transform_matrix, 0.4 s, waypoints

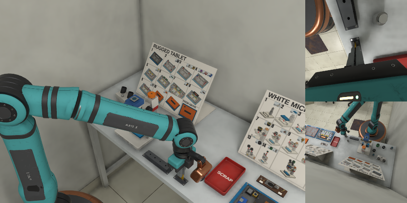R 518 -289 43, 0 0 -100, 99 10 0, 2. Base. Camera 28 -745 934, 49 61 -62, 77 -64 -3
matrix: -0.100 0.995 -0.004 0.518 0.995 0.100 0.004 -0.289 0.005 -0.003 -1.000 0.043; gripper: 0.002
base: 0.000 0.000 0.000

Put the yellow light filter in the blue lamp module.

matrix: -0.100 0.995 -0.003 0.518 0.995 0.100 0.004 -0.289 0.005 -0.003 -1.000 0.053; gripper: 0.004
